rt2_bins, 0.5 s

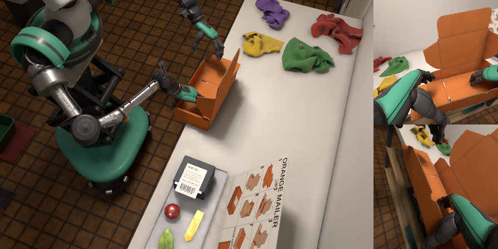R 523 -23 819, 0 -7 -100, 84 54 -4, 96, tips 15 -12 123, 21 106 124, 4 107 126, -12 107 122, -28 104 102. L 533 183 920, 5 -47 -88, -100 0 -6, 96, tips 15 12 123, 21 -105 124, 4 -106 125, -12 -107 122, -28 -104 102. Base. Camera 819 -864 2073, -18 51 -84, 94 34 0

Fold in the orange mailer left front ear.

0 128 128 128 128 128 128 0 128 128 128 128 128 128 128 127 128 128 128 128 128 128 128 131 128 126 128 128 128 0 128 128 128 128 128 128 128 128 128 128 128 128 128 128 128 128 128 128
